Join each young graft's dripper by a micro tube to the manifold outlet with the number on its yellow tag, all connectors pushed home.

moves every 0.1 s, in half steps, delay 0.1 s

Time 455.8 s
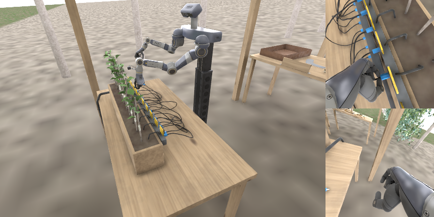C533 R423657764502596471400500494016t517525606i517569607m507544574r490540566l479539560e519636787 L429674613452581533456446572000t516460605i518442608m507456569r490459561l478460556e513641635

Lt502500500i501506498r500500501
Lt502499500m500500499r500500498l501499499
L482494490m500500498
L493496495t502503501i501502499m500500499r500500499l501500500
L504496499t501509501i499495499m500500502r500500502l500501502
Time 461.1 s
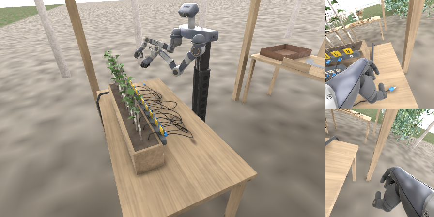C533 R419657774502596471400500495016t517525606i517569607m507544574r490540566l479539560e517636796 L444664699477592531580500560016t517475606i517431608m506456574r490460566l478461559e531658660

L502596500
L503600496
L505598495
L505592495
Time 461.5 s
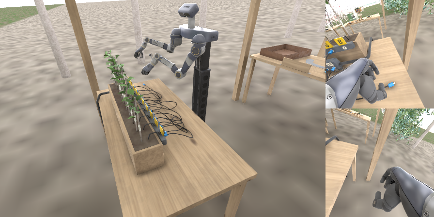C533 R419657774502596471400500495016t517525606i517569607m507544574r490540566l479539560e517636795 L444686699477592531580500560016t517475606i517431608m506456574r490460566l478461559e538665655

L503582496
L502568498
L502546498
L504526499
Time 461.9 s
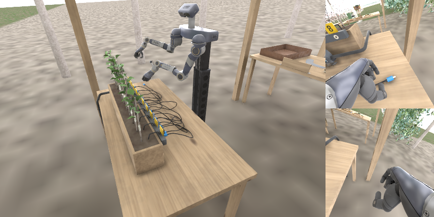C533 R419658774502596471400500495016t517525606i517569607m507544574r490540566l479539560e517636795 L444699699476592531580500560016t517475606i517431608m506456574r490460566l478461559e541667653

L502510498
hold
hold
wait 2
L479524512
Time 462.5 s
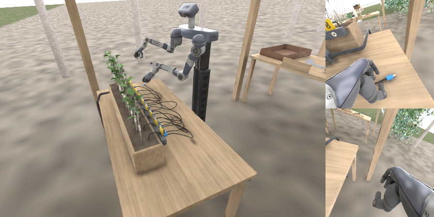C533 R419657774502596471400500495016t517525606i517569607m507544574r490540566l479539560e517636795 L444700699476592531580500560016t517475606i517431608m506456574r490460566l478461559e541667652

L459548523
L464552519500500498500
L479544512
L493534505
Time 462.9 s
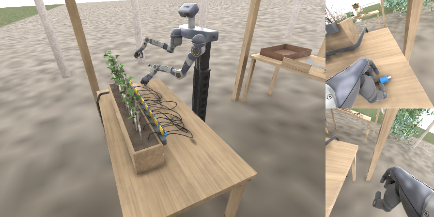C533 R419658774502596471400500495016t517525606i517569607m507544574r490540566l479539560e517636795 L437711703478592531580499560016t517475606i517431608m506456574r490460566l478461559e535662656

L502526500
L504514499
hold
hold
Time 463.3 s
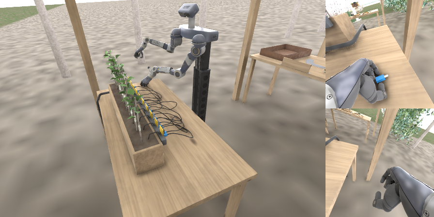C533 R420657774501596471400500495016t517525606i517569607m507544574r490540566l479539560e517636795 L437713703477592532580500560015t517474606i518431607m506456574r490460566l478461559e534662657

Li499500500
hold
L505504497t500495501i500505501
L505502497
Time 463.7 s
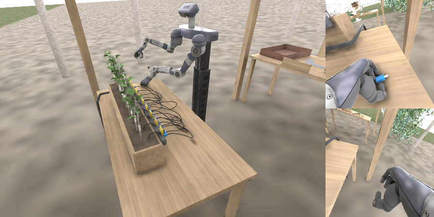C533 R419658774502596471400500495016t517525606i517569607m507544574r490540566l479539560e517636795 L436713703477592532580500560015t517474606i517432607m506456574r490460566l478461559e534662657

L503500496500500500500
Li501505500
Li501506500
Lt500498500
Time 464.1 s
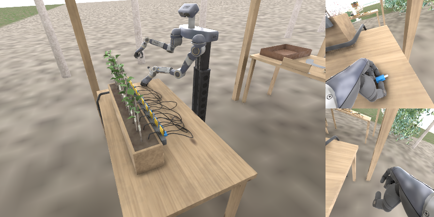C533 R419658774502596471400500495016t517525606i517569607m507544574r490540566l479539560e517636795 L436713703477592532580500560008t518470607i518437608m506456574r490460566l478461559e535662657

Lt500497500i501505500
Lt500499500i501506500
L504498499t500497498i501504498r500500499
L504490499500498500500t500492496i501508495m500500497r500500497l501499498
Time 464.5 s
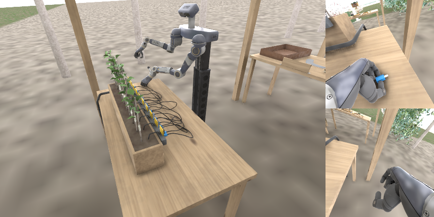C533 R419657774502596471400500495016t517525606i517569607m507544574r490540566l479539560e517636795 L436713703477592532580500560005t518469607i519442609m506456574r490460566l478461559e535662656

L504478499502494498500t501489494i502509493
L502460500507488497500t501493496i501506496m500500497r500500497l501499497
L502450498509480498500t500497498i500504498m500500497r500500497
L503442493511474496500m500500497r500500497l500500498
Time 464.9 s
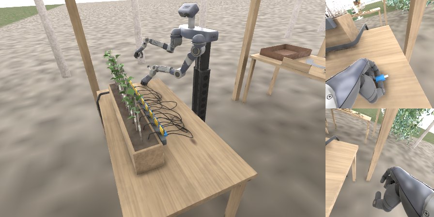C533 R419657774502596471400500495016t517525606i517569607m507544574r490540566l479539560e517636796 L437706703476591533574496567002t518467606i519442607m506456570r490460562l479460557e534661658

L503438484513470494500m500500497r500500497l500500498
L501436476513468494500m500500497r500500497l500500498
L502436468513468494500i501505497m500500497l500499498
L502436460513470494500t501496497i501506496m500500497r500499497l500499498
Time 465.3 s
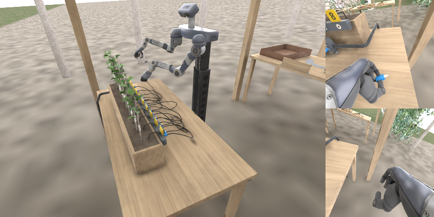C533 R419657774502596471400500495016t517525606i517569607m507544574r490540566l479539560e517636796 L437692698471589536556485581003t518467606i518442608m506456566r491460559l479460554e532659660

L501434453513470494500t501495497i502508496m500500497l500499498
L500436449513468494500t501493496i502509496l500499498
L500442447513468494500t501492495i502510495m500499498r499499499
L501452443513468494500l500499499
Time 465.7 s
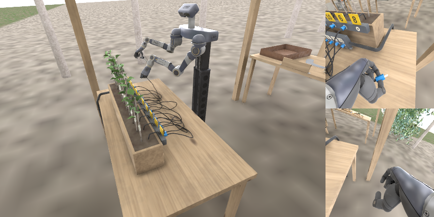C533 R419657774502596471400500495016t517525606i517569607m507544574r490540566l479539560e517636795 L436680689466586538538476589002t518467606i520442607m506456564r491459557l478459552e529657661

L500462437511468494500t500497498i500506497r499499499
L499474431511468494500t500498499i499505498r500499499
L500486427513470494500r500498499
L499496422513468494500t500498498
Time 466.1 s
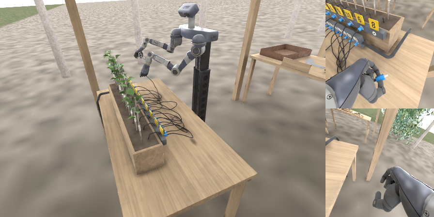C533 R419658774502596471400500495016t517525606i517569607m507544574r490540566l479539560e517636795 L435673675461584537514465593003t518467606i518442608m506455563r490458556l478458551e526655659

L499500420513468494500
L500502418513468494500
L498502418513468496500
L497502420513470494500
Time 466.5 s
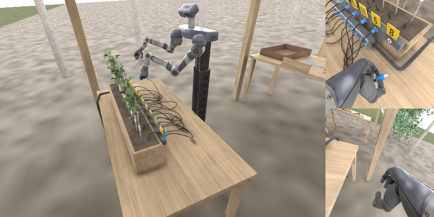C533 R419657774502596471400500495016t517525606i517569607m507544574r490540566l479539560e517636795 L434673657456582536490456589003t518467606i518442608m506455563r490457556l478458551e524654655

L496502424511472494500
L491502431509474496500
L483504442509480498500
L476504455506486499500
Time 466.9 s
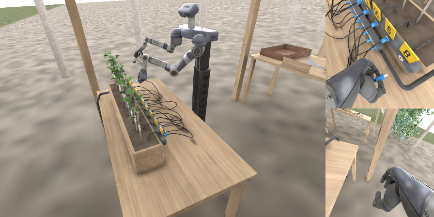C533 R419657774502596471400500495016t517525606i517569607m507544574r490540566l479539560e518636795 L432674641451581533470449581003t518467606i518442608m506455563r490457556l478458551e519651651

L476504465502490498500
L480504478
L485502491
hold
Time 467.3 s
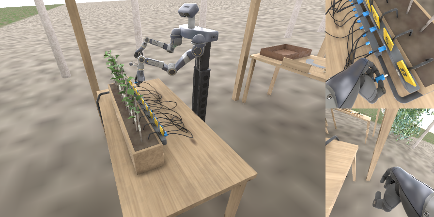C533 R419658774502596471400500495016t517525606i517569607m507544574r490540566l479539560e518636795 L426675635451581532465448578003t518467606i518442608m506455563r490457556l478458551e515647649

L502498498
hold
hold
L489498496500506502500
L477498493497510504500
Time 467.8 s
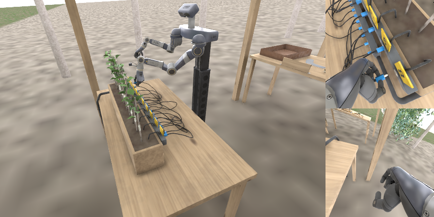C533 R419657774502596471400500495016t517525606i517569607m507544574r490540566l479539560e518636795 L425675635451581532466448578003t518467606i518442608m506455563r490457556l478458551e514647648

L475498491497508504500
L482498490
L487498491
L493498495
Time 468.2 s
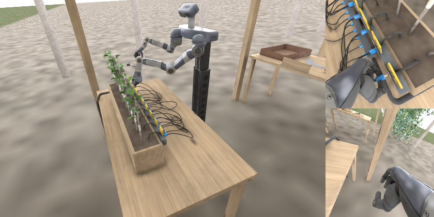C533 R419658774502596471400500495016t517525606i517569607m507544574r490540566l479539560e518636795 L419675633451580533471448580003t518467606i518442608m506455563r490457556l478458551e512644647

L493498495
L493498495
L495498495t500496497i501507496
Lt501495497i502508495
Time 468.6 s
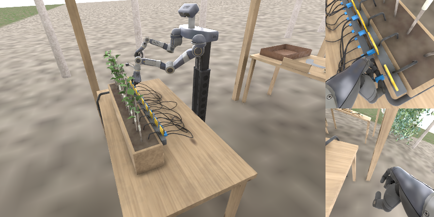C533 R420657774501596471400500495016t517525606i517569607m507544574r490540566l479539560e518636795 L418675632451580533470449580003t518466606i518442608m506455563r490457556l478458551e510642646

Lt501494497i502509495
L496496497t501493496i502510494
Lt501491496i502511494
Lt502491495i502512493
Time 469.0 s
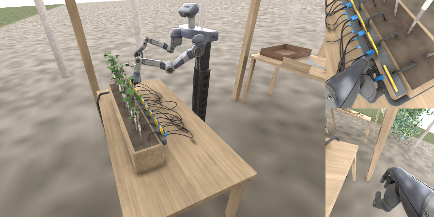C533 R420657774502596471400500495016t517525606i517569607m507544574r490540566l479539560e517636795 L418675632451580533470449580002t517466605i518442607m506455563r490457556l478458551e510642646

Li502512494
hold
Lt503483490i504519488m500500501r500500501
Lt505473481i507527478
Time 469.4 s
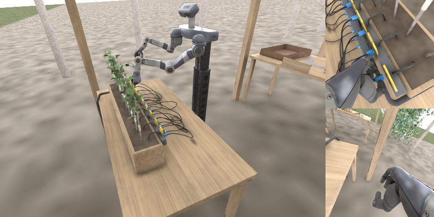C533 R419657774502596471400500495016t517525606i517569607m507544574r490540566l479539560e517636795 L418675632451580533470449580002t518466605i518442607m506455563r490457556l478458551e510642646

L496496497t505472479i507528476
L492494498t505470478i508529475
L488492498m500500499r500500499
L487492495t505471479
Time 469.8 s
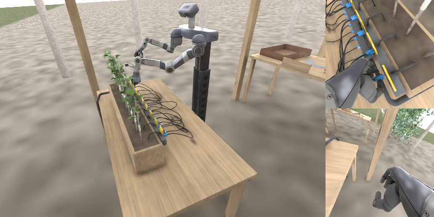C533 R420657774501596471400500495016t517525606i517569607m507544574r490540566l479539560e517636796 L417675633451581533470449580000t517463604i518441607m506455563r490457556l478458551e509641646

L487492493t506473480i508531474
L487492493
hold
hold
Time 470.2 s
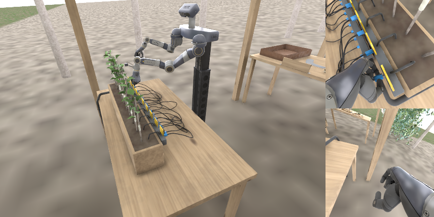C533 R420657774501596471400500495016t517525606i517569607m507544574r490540566l479539560e517636795 L417675632451581533470449580000t516462604i518440607m506455563r490457556l478458551e509640645

L494496497t505479486i506527482
L498498498t502492496i502511496
L500498498t500501500i500500501
L500498500t500502500i500498500
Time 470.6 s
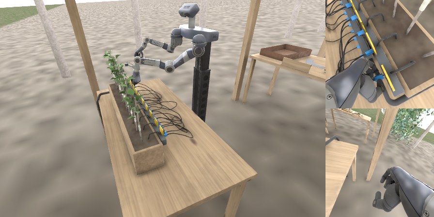C533 R419657774502596471400500495016t517525606i517569607m507544574r490540566l479539560e517636795 L417675632451580533470449580001t517464605i518440607m506455563r490457556l478458551e510641646

L506498503502496498500t500502499i500497499
L517498505505492495500t500504501i500497499
L524498505507490495500i500497499
L526498505507488495500t500502500
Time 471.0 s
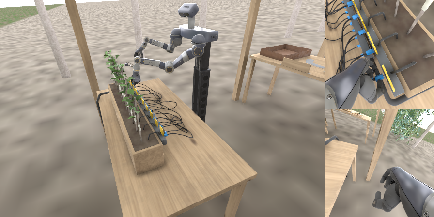C533 R419658774502596471400500495016t517525606i517569607m507544574r490540566l479539560e517636795 L419675633451580533465447577007t516468605i518436607m506455563r490457556l478458551e510642647

L526498505507488495500t500502500i499499500m500501504r500501502l500501501
L522498504507490495500t501502500m500502507r500502506l501502505
L514498503505494497500t501502501i500500501m500502508r500501504l500501503
Lm500500506r500503504l501502505
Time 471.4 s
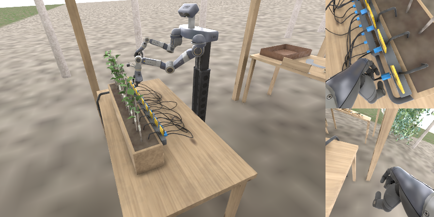C533 R419657774502596471400500495016t517525606i517569607m507544574r490540566l479539560e518636795 L423675634451581533458445572009t517470605i518435607m506457568r490459559l478460554e511642648

Lm500499505r500502504l500501504
hold
Lt500496500i500504500r500499504l500500503
Li500505500m500500501
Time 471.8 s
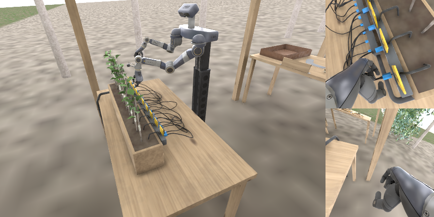C533 R419658774502596471400500495016t517525606i517569607m507544574r490540566l479539560e518636795 L423675634451581533458445572010t517471606i518435608m506456573r490461564l478461558e511642648

Lt500496500i500505500
Li500505500
Li500504500
Lt500499500
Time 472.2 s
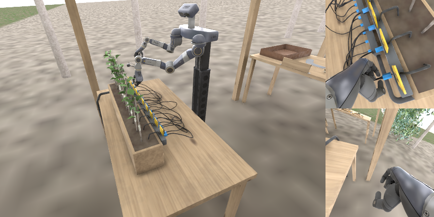C533 R419657774502596471400500495016t517525606i517569607m507544574r490540566l479539560e518636796 L423675634451581533458445572002t517466606i518441608m506457574r490460566l478461560e511642648

Lt500498501i500502500
Li500501500
Lt501496498i501506497m500500499r500500499l501500499
Lt500498500i500501500m500500501r500501500l501500500
Lt501496497i501505497m500500499r500500499l500500499
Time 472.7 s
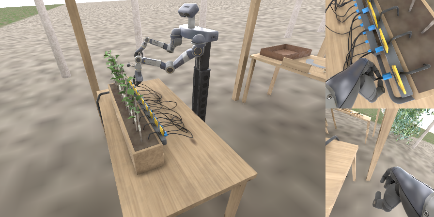C533 R419657774502596471400500495016t517525606i517569607m507544574r490540566l479539560e518636796 L423675634451581533458445572000t518463606i519445607m506457574r490460566l479461559e511642648

L500498498t501492495i502508495m500500497r500500497l500500497
L496498497t500495497i501505497
L491496494t500498499i500503499m500500497r500500497
L487492491m500500497r500500497l501499498
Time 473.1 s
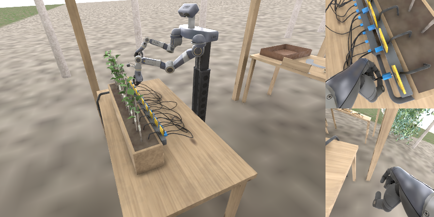C533 R420657774502596471400500495016t517525606i517569607m507544574r490540566l479539560e518636795 L422675634451581533457445572000t517462605i519445607m506457571r490460563l479461557e510641647

L485490491t501497499i500504499m500500497l501499498
L485492491m500500497r500500497l501499498
L482490488m500500497r500500497l500500498
L476490485t502498499m500500497l500500498
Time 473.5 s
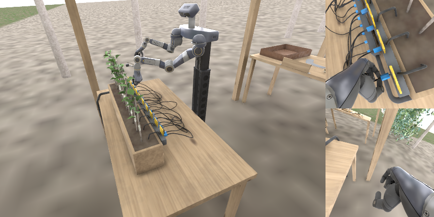C533 R420657774501596471400500495016t517525606i517569607m507544574r490540566l479539560e517636796 L421674634452581533457445572000t516462605i519444608m506457567r490460560l479460554e508639646

L478492488i501504499m500499498r499499499l500499498
L480492490t502500501i501504499m500499500r499498500l500499500
Lm500500502r500499501l500500501
Lt501501501i500504499m500500503r500500502l500501502
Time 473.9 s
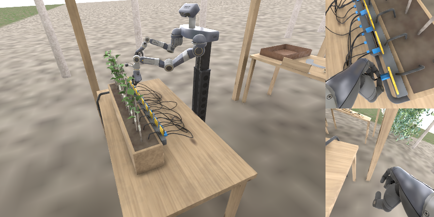C533 R420657774501596471400500495016t517525606i517569607m507544574r490540566l479539560e517636795 L420674633452581533457445571000t516461605i518443608m506456566r490459559l478459553e507637646

Lm500500503r500500503l501501502
L480494488i500503499m500500503l501501502
Lr500500502l501501502
Lm500500502r500500502
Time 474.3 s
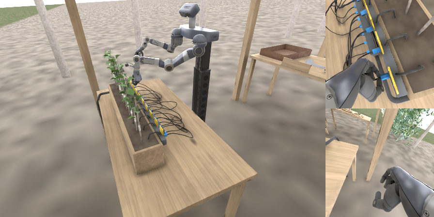C533 R420657774501596470400500495016t517525606i517569607m507544574r490540566l479539560e517636795 L420674634452581533457445571000t516461605i518442608m506456570r490459562l479461556e507637646

L482494488t501502501m500500502l500500501
L491496494t501508505i500497502r500500502l500500501
L504496499t499519509i498484506m500500502r500500502l500500502
L515484497t498527510i497475508m500500502r500500502
L528474493498504500500i497476506m500500502r500500502l500500502
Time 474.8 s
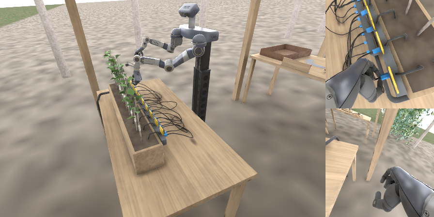C533 R419658774502596471400500495016t517525606i517569607m507544574r490540566l479539560e517636795 L421672633451581533457445572020t516477613i516428615m506456572r490459564l479461558e509640647

L545460497496510501500t498513502i499487502m500500502
L561456500494514501500r500501501
L569462491491518502500t500503500
L570472477489522502500t501501500
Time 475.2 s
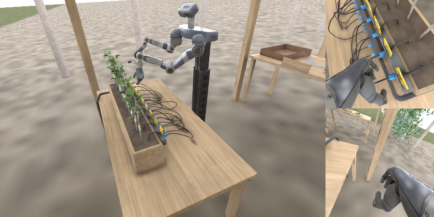C533 R420657774501596471400500495016t517525606i517569607m507544574r490540566l479539560e518636795 L433664632453581534466448578039t514490615i515416617m506456574r490460566l478461559e514647648

L569482458489524502500
L569488440489524502500
L569492428487524502500
L570494422487524502500
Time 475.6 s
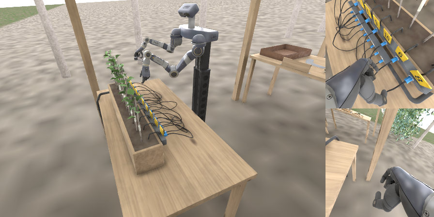C533 R419658774502596471400500495016t517525606i517569607m507544574r490540566l479539560e517636795 L446661622457583535480454586039t515490615i515416617m506456574r490460566l478461559e522656643

L571496420489526502500
L569496420489526502500
L569496420487524502500
L568496422487524502500
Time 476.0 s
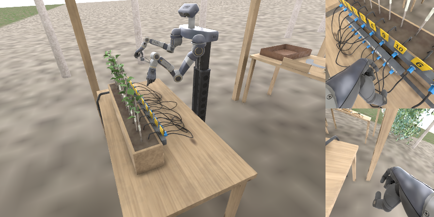C533 R419657774502596471400500495016t517525606i517569607m507544574r490540566l479539560e517636795 L463660603463586535500462593039t515490615i515416617m506456574r490460566l479461559e530663634

L568496422489524502500
L569496420489524502500
L569496420487524502500
L570496422487524502500
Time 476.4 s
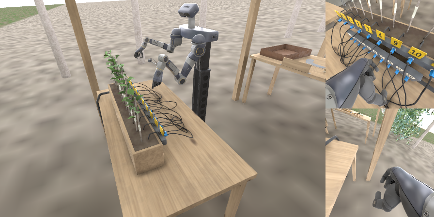C533 R419657774502596471400500495016t517525606i517569607m507544574r490540566l479539560e517636795 L476660587467588534515469594039t515490615i515416617m506456574r490460566l479461559e536666627

L570496422487524504500
L568496422489524504500
L569496420489524502500
L569496420487524502500
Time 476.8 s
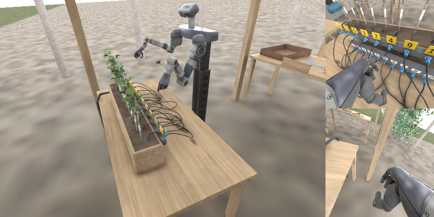C533 R419657774502596471400500495016t517525606i517569607m507544574r490540566l479539560e517636795 L492659568472591532535479591039t515490615i515416617m506456574r490460566l479461559e539667619

L570496422487524502500
L570496422487524502500
L568496422487524504500
L568498422489524504500
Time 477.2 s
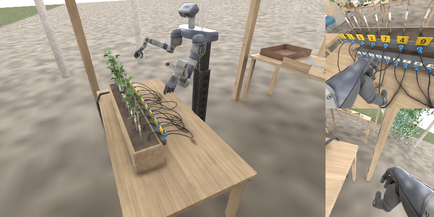C533 R419657774502596471400500495016t517525606i517569607m507544574r490540566l479539560e517636795 L505658552475593528550487586039t515490615i515416617m506456574r490460566l479461559e541664608

L570496422489524502500
L570496422487524502500
L567496425487524502500
L562496431489522502500
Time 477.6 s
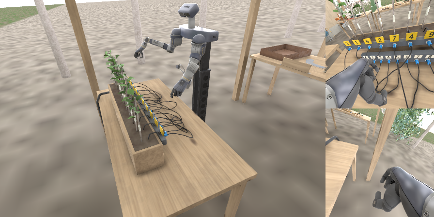C533 R419657774502596471400500495016t517525606i517569607m507544574r490540566l479539560e517636795 L520658535478594525565495576039t515490615i515416617m506456574r490460566l479461559e545659594

L547498448491516502500
L529498467494510501500
L515498487
hold
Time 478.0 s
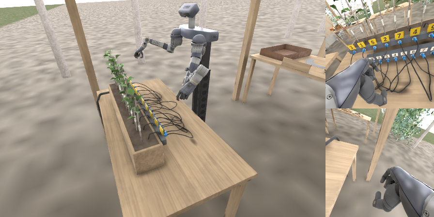C533 R420657774502596471400500495016t517525606i517569607m507544574r490540566l479539560e517636795 L529657525480595522573499568039t515490615i515416617m506456574r490460566l479461559e548655588

L502500502
hold
hold
hold
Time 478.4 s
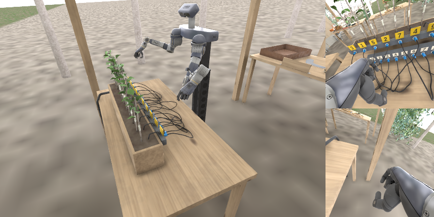C533 R419657774502596471400500495016t517525606i517569607m507544574r490540566l479539560e517636795 L529657525480596522573499568039t515490615i515416617m506456574r490460566l479461559e548655588

L502500500
hold
hold
hold
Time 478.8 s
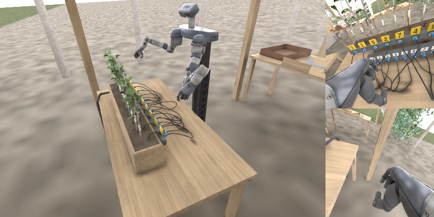C533 R419657774502596471400500495016t517525606i517569607m507544574r490540566l479539560e517636795 L529657525480596522573499568039t515490615i515416617m506456574r490460566l479461559e548655588

L502500500
hold
hold
hold
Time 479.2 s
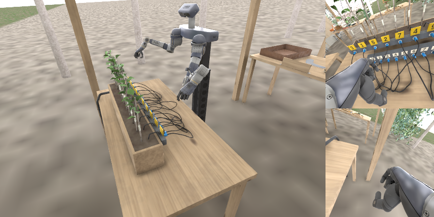C533 R419657774502596471400500495016t517525606i517569607m507544574r490540566l479539560e517636795 L529657525480596522573499568039t515490615i515416617m506456574r490460566l479461559e548655588

done
